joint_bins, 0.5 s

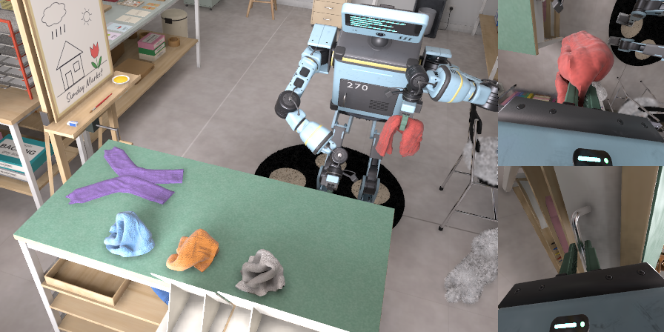R joints 98 15 -106 82 22 -63 6, 623 -52 715, 70 0 -71, 71 0 70, 16. L joints 130 40 -80 112 105 -103 -19, 445 163 1047, 1 1 -100, -100 7 -1, 10. Torso joints 387. Base. Camera 2049 41 2019, -75 -23 -63, -32 95 4

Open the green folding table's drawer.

128 129 128 130 127 127 129 0 128 128 128 128 128 128 128 13 128 128 128 128
